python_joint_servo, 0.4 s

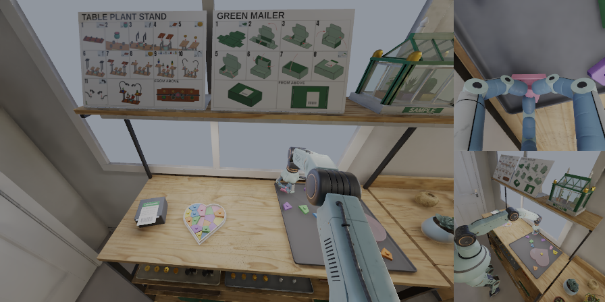R joints 8 64 48 0 63 -139, 672 -93 27, 0 -1 -100, -66 75 0, 9, tips 0 -11 131, 12 6 132, -12 6 132. Torso joints 313. Base. Camera 57 215 722, 81 5 -58, 6 -100 0
arm.servo_j([0.133, 1.118, 0.839, 0.006, 1.100, -2.431])
arm.gripper.move(0.009)
arm.move_thumb(0.000, -0.011, 0.131)
arm.move_index(0.012, 0.006, 0.132)
arm.move_middle(-0.012, 0.006, 0.132)
torso.move(0.313)
base.move(0.000, 0.000, 0.000)

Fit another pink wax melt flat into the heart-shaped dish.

arm.servo_j([0.066, 0.956, 1.015, 0.000, 1.084, -2.293])
arm.gripper.move(0.000)
arm.move_thumb(0.000, -0.006, 0.128)
arm.move_index(0.002, 0.002, 0.126)
arm.move_middle(-0.002, 0.002, 0.126)
